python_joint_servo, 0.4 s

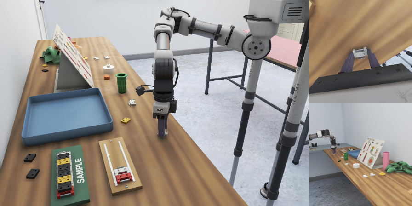R joints 34 104 -102 113 -82 73 101, 663 165 19, 0 1 -100, -41 -91 -1, 39. Torso joints 580. Base. Camera 857 903 501, -19 -87 -44, -98 21 0
arm.servo_j([0.589, 1.807, -1.780, 1.978, -1.428, 1.283, 1.767])
arm.gripper.move(0.039)
torso.move(0.580)
base.move(0.000, 0.000, 0.000)

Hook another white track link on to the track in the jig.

arm.servo_j([0.592, 1.829, -1.739, 1.968, -1.389, 1.314, 1.686])
arm.gripper.move(0.029)
